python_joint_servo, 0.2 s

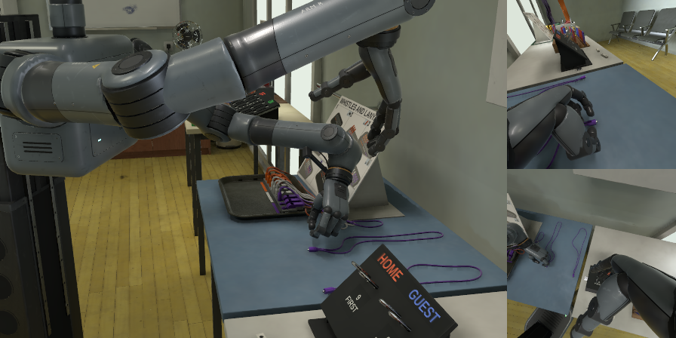R joints 80 49 -44 57 -88 107 -152, 589 -138 385, -62 24 -75, 78 15 -61, 96, tips 17 -13 122, 29 106 123, 6 107 125, -18 107 121. L joints 32 42 -31 84 92 -84 -32, 519 175 38, -46 -9 -88, -36 93 9, 9, tips 17 -29 107, 26 -64 109, 6 -44 75, -13 -40 67. Torso joints 657. Base. Camera 597 -975 558, -18 94 -30, 98 18 -1
right.servo_j([1.389, 0.856, -0.764, 0.995, -1.540, 1.868, -2.650])
right.gripper.move(0.096)
right.move_thumb(0.017, -0.013, 0.122)
right.move_index(0.029, 0.106, 0.123)
right.move_middle(0.006, 0.107, 0.125)
right.move_ring(-0.018, 0.107, 0.121)
left.servo_j([0.564, 0.739, -0.544, 1.459, 1.597, -1.458, -0.566])
left.gripper.move(0.009)
left.move_thumb(0.017, -0.029, 0.107)
left.move_index(0.026, -0.064, 0.109)
left.move_middle(0.006, -0.044, 0.075)
left.move_ring(-0.013, -0.040, 0.067)
torso.move(0.657)
base.move(0.000, 0.000, 0.000)

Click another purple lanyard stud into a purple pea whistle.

right.servo_j([1.389, 0.855, -0.764, 0.992, -1.540, 1.868, -2.651])
right.move_index(0.029, 0.106, 0.124)
left.servo_j([0.570, 0.724, -0.554, 1.443, 1.588, -1.450, -0.569])
left.gripper.move(0.010)
left.move_thumb(0.017, -0.028, 0.107)
left.move_index(0.025, -0.065, 0.109)
left.move_middle(0.006, -0.044, 0.074)
left.move_ring(-0.013, -0.040, 0.066)
